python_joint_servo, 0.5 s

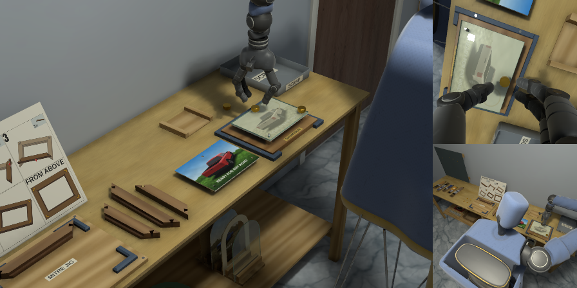R joints 108 38 -117 116 -70 5 151, 682 -183 99, 1 0 -100, 96 27 1, 42, tips 0 -33 177, 15 32 178, -15 31 178. Torso joints 649. Base. Camera -495 1402 1253, 53 -63 -56, -76 -65 0
arm.servo_j([1.884, 0.656, -2.040, 2.023, -1.223, 0.092, 2.630])
arm.gripper.move(0.042)
arm.move_thumb(0.000, -0.033, 0.177)
arm.move_index(0.015, 0.032, 0.178)
arm.move_middle(-0.015, 0.031, 0.178)
torso.move(0.649)
base.move(0.000, 0.000, 0.000)

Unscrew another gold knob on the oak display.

arm.servo_j([1.878, 0.655, -2.040, 2.022, -1.221, 0.087, 2.629])
arm.gripper.move(0.043)
arm.move_middle(-0.015, 0.032, 0.178)
